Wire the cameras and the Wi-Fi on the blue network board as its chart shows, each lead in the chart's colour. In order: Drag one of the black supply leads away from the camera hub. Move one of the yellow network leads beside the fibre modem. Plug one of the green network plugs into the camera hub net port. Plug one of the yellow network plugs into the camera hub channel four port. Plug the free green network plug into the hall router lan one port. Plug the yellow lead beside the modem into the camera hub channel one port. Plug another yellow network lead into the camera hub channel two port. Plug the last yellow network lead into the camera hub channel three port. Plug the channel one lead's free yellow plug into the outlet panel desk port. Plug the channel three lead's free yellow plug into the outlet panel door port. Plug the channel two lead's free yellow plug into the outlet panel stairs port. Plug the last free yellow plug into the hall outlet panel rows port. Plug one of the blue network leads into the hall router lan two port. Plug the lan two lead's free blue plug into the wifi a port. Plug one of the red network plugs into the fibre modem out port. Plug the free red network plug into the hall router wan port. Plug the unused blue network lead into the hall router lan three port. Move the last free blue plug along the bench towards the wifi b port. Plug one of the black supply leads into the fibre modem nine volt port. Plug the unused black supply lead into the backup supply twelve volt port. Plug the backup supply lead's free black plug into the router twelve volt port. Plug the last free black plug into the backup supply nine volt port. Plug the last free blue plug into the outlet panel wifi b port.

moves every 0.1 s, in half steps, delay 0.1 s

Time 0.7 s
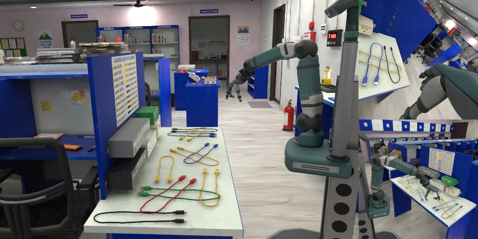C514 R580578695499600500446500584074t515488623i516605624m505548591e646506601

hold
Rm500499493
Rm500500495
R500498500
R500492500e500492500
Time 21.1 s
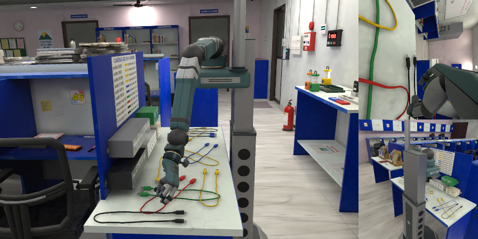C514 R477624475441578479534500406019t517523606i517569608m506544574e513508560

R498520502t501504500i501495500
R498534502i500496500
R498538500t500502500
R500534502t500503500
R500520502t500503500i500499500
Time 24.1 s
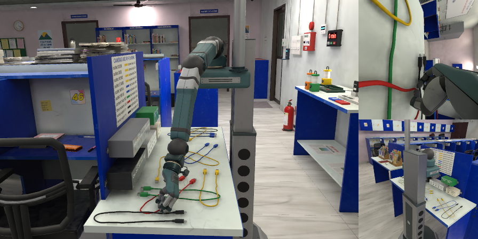C514 R477633475441578479534500406000t518536606i519557608m506543575e513519562

Rt500496500i500495500
Rt500496500i501495500
Ri501495499
Ri501495499
Ri500495498
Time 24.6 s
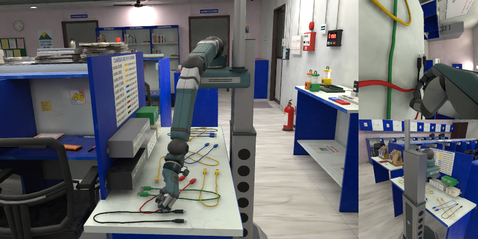C514 R477633475441578479534500406000t517533606i519552608m506543574e513519562

Rt500502499i500499499
Rt501505498i501497498m500500498
Rt501507497i501496497m500500497
Ri501495497m500500497
Rt500505498i501495497m500500497
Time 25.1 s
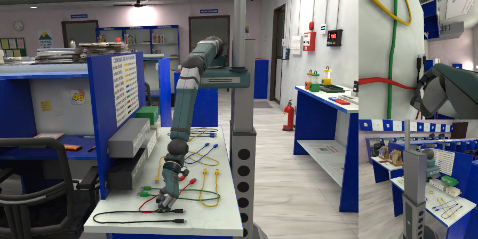C514 R477633475441578479534500406000t518536605i520550607m506544572e513519562

R500500502m500500497
R498496502m500500497
R500488502i500494497m500500497
R498476502t500505498m500500497
R498462502m500500497
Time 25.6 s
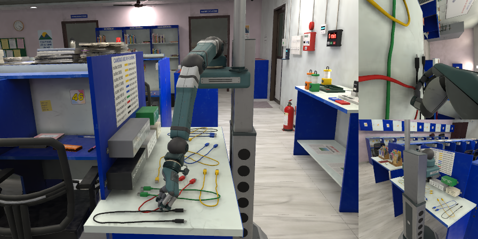C514 R477631475441578479534500406000t518536606i519549607m506544567e513516561

R499448508500500502500t500506498m500500497
R501434512i501494496m500500497
R502418518m500501498
R502410522
R501406526500502500500m500501499
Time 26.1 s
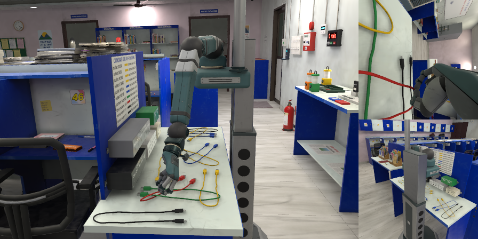C514 R477613479440577478534500406000t519536607i523549608m506544563e512495560

R499408530t499507497
R498406534
R498408538502502500500
R496408539502504500500
R496408539
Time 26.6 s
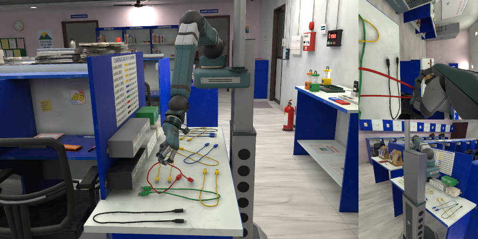C514 R478589488440577479532500405000t519536607i523549608m506545563e513470566

R496408537500504500500
R496408533
R494404523
R493404513502502500500
R492402505
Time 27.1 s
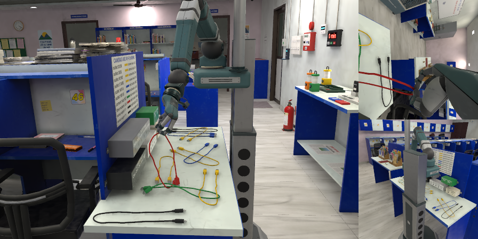C514 R477565494440577480531500405000t519536607i523549608m506545563e516449577

R490406497
R484414484500502500500
R476426466
R468440445
R460448432500502500500
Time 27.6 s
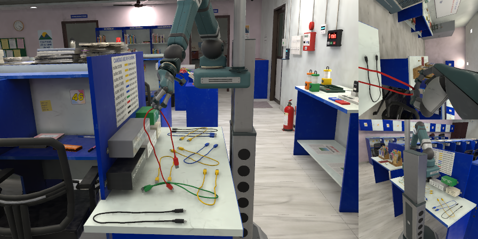C514 R474546490439577481530500404000t519536607i523549608m506545563e518441584

R460456428
R465460435500502500500
R473470453
R483480470
R493492487
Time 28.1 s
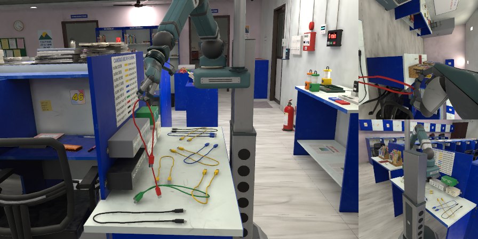C514 R464536474440578482528500404000t519536607i523549608m506545563e515447579

R500496496
hold
hold
hold
R500500500
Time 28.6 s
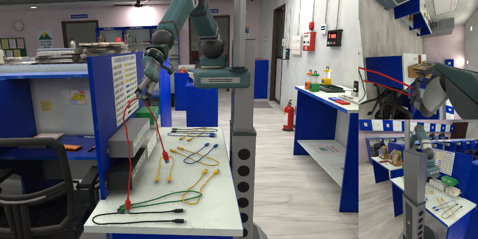C514 R464536473439578482528500404000t519536607i523549608m506545563e515448579

hold
hold
hold
hold
hold
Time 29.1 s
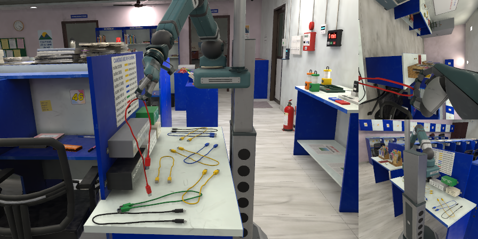C514 R464536473439578482528500404000t519536607i523549608m506545563e515448579

hold
hold
hold
hold
hold
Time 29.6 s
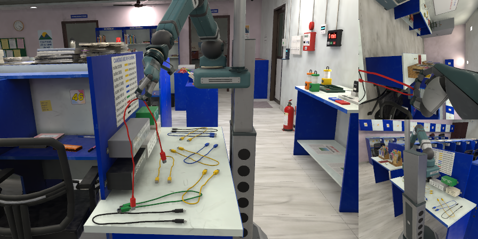C514 R464536473439578482528500404000t519536607i523549608m506545563e515448579

hold
hold
hold
hold
hold
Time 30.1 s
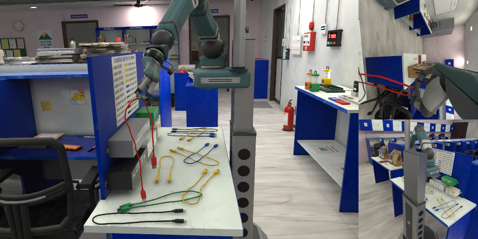C514 R464536473439578482528500404000t519536607i523549608m506545563e515448579

hold
hold
hold
hold
hold
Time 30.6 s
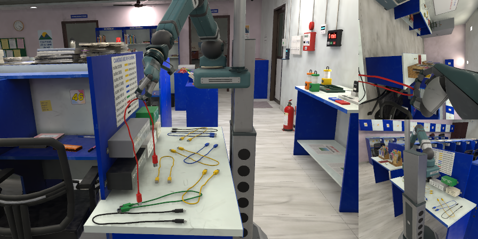C514 R464536473439578482528500404000t519536607i523549608m506545563e515448579

hold
hold
hold
hold
hold
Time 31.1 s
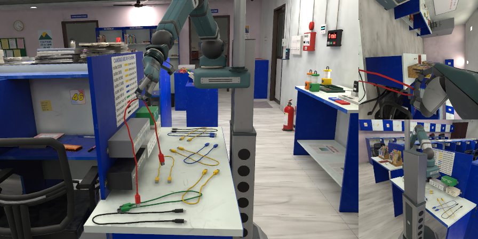C514 R464536473439578482528500404000t519536607i523549608m506545563e515448579

hold
hold
hold
hold
hold
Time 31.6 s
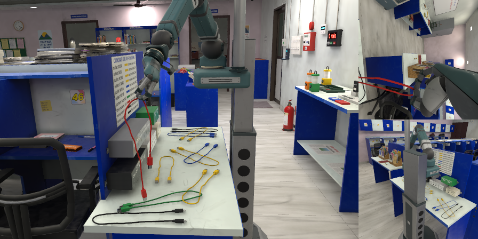C514 R464536473439578482528500404000t519536607i523549608m506545563e515448579

hold
hold
hold
hold
hold
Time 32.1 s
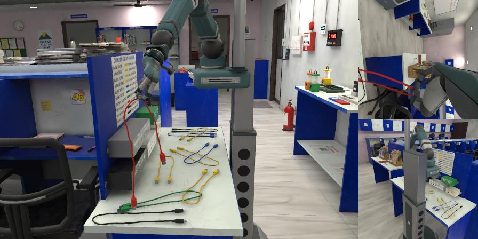C514 R464536473439578482528500404000t519536607i523549608m506545563e515448579

hold
hold
hold
hold
hold
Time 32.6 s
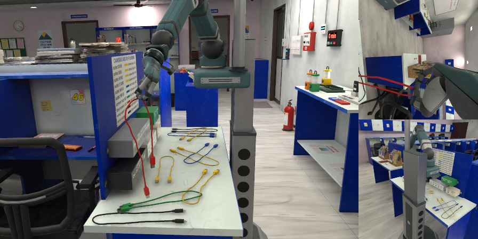C514 R464536473439578482528500404000t519536607i523549608m506545563e515448579

hold
hold
hold
hold
hold
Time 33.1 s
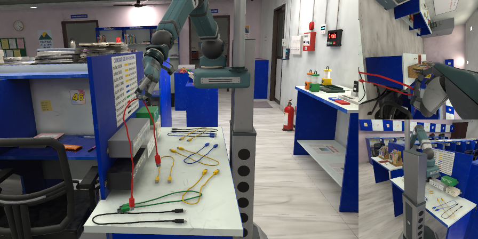C514 R464536473439578482528500404000t519536607i523549608m506545563e515448579

hold
hold
hold
hold
hold
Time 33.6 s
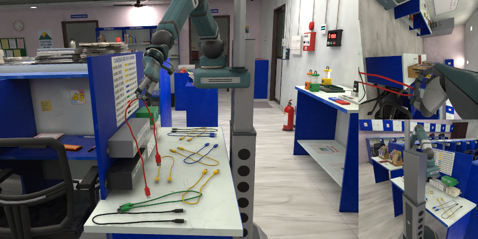C514 R464536473439578482528500404000t519536607i523549608m506545563e515448579

hold
hold
hold
hold
hold
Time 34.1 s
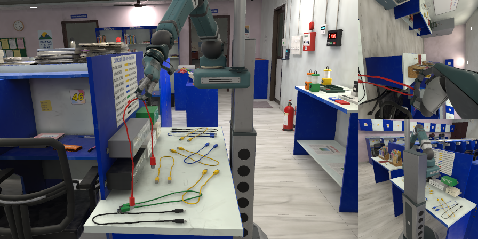C514 R464536473439578482528500404000t519536607i523549608m506545563e515448579

hold
hold
hold
hold
hold
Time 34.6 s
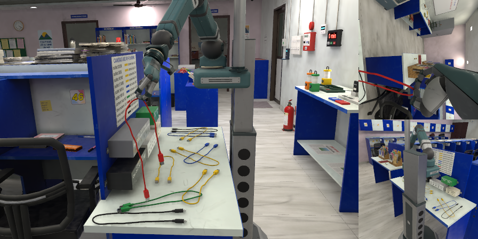C514 R464536473439578482528500404000t519536607i523549608m506545563e515448579

hold
hold
hold
hold
hold
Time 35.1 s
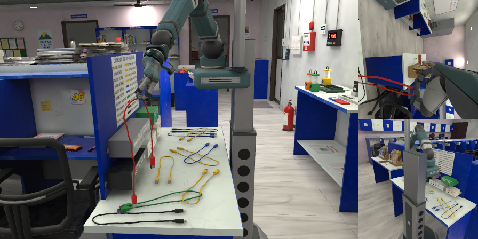C514 R464536473439578482528500404000t519536607i523549608m506545563e515448579

hold
hold
hold
hold
hold
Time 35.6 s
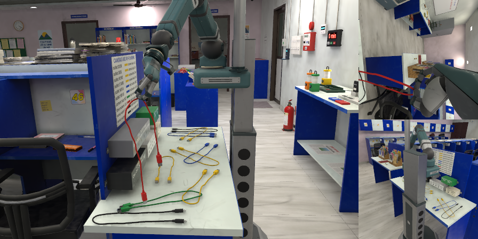C514 R464536473439578482528500404000t519536607i523549608m506545563e515448579

R490510497502500502500
R477524490502498504500
R464546482507496507500
R459558476507494509500
R479562478507494507500
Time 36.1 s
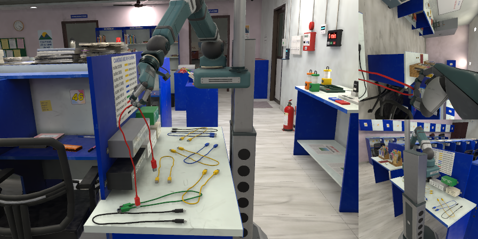C514 R459542471437576484530505405000t519536607i523549608m506545563e513453576

R508556483505492506500
R541546489502490504500
R564540493500490502500
R574538494498490500500
R576540494500488500500
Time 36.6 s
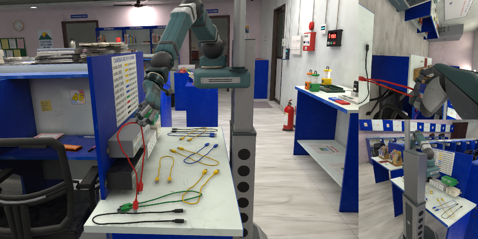C514 R466555467436574481537508408000t519536607i523549608m506545563e513461570

R574542494500488500500
R572544494500490500500
R568548495500490500500
R566554495500490500500
R564558493500490500500
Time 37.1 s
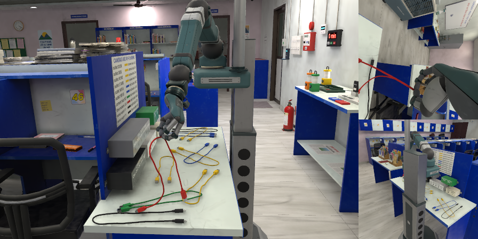C514 R485568465438574474547508412000t519536607i523549608m506545563e520466566

R562560495500490500500
R560560495500490500500
R558560496500492498500
R558562496500492498500
R556564496500492500500
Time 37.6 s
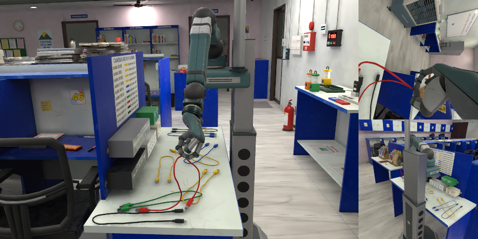C514 R500584463441574470553508416000t519536607i523549608m506545563e525475561

R554566496500492500500
R552566496498492500500
R552568496500492500500
R550568497500492500500
R550568497500492500500
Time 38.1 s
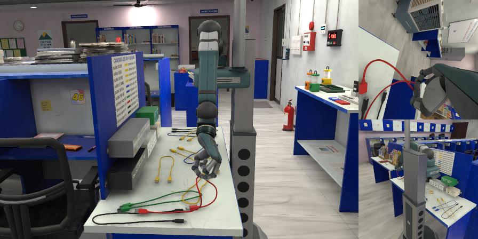C514 R512600462443574466559508420000t519536607i523549608m506545563e530486557

R550568499498492500500
R548568497498492500500
R546568497500492500500
R540562498500494500500
R536554498500494500500
